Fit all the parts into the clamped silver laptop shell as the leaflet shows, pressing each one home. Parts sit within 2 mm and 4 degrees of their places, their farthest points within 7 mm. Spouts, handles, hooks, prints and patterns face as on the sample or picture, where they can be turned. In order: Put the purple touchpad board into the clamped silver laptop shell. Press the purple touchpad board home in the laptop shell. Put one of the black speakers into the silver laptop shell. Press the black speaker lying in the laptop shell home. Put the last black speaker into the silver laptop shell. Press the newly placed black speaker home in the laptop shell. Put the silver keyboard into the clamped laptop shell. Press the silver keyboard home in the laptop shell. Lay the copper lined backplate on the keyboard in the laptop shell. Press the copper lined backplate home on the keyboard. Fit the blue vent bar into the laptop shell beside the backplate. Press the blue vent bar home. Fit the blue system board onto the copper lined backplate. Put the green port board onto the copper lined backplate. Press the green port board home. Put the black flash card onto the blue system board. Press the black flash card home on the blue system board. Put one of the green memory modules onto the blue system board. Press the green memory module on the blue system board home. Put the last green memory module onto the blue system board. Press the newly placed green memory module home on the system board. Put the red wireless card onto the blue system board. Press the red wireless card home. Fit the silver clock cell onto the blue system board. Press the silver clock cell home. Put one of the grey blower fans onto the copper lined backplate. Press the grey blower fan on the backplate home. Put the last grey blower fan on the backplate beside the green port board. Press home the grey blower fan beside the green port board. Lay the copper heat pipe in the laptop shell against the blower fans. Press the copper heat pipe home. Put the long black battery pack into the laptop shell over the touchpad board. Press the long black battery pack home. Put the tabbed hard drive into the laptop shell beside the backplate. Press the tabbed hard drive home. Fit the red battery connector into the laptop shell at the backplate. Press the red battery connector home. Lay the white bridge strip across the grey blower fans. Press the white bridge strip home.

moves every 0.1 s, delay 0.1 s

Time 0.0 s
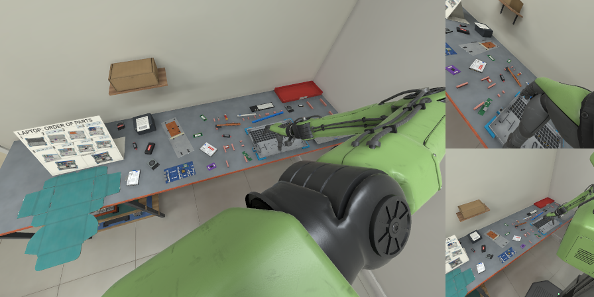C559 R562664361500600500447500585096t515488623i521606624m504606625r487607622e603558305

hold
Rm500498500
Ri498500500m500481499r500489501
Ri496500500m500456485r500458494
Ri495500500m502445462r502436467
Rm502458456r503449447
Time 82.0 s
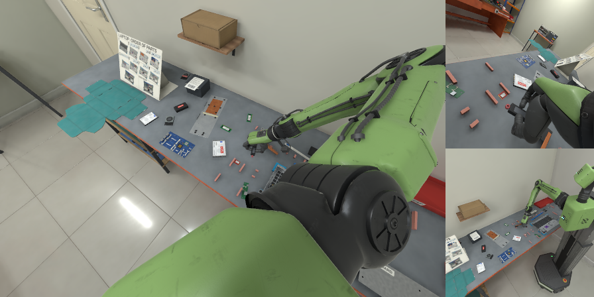C559 R534657340502600498406503535007t518531607i518561608m506545564r490542558e594548317

R500502494499518501500
R500502494499518501500
R500502494499518501500
R499501495499515501500
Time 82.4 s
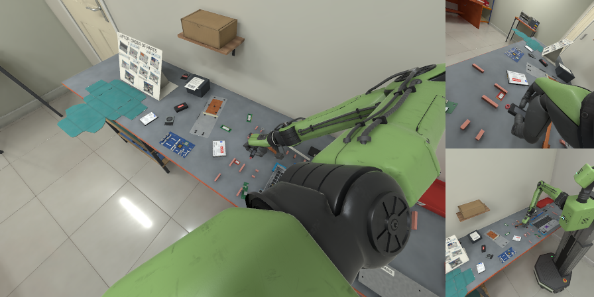C559 R534658338499600496418502557007t518531607i518561608m506545564r490542558e599553311

R499501496499511501500
R500500498499506501500
R500500499
hold
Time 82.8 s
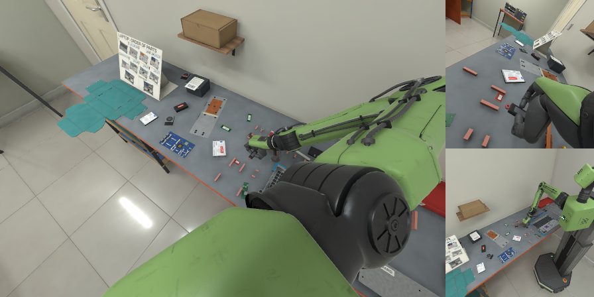C559 R534658337498600495425502566007t518531607i518561608m506545564r490542558e601555309

hold
hold
B504500494
B512500482
B521499467
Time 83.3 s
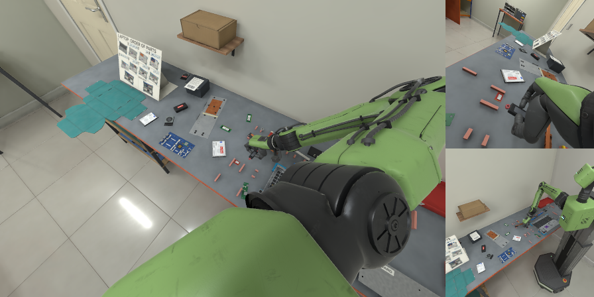C559 R534658337498600495424502566007t518531607i518561608m506545564r490542558e601555309

B529499454
B536498444
R500501500 B542498435
B546497427
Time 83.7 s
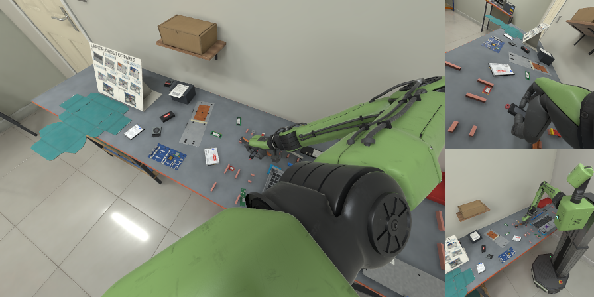C559 R534658337498600495424502565007t518531607i518561608m506545564r490542558e601555309

B549496423
B551496419
B552496421
B551496423
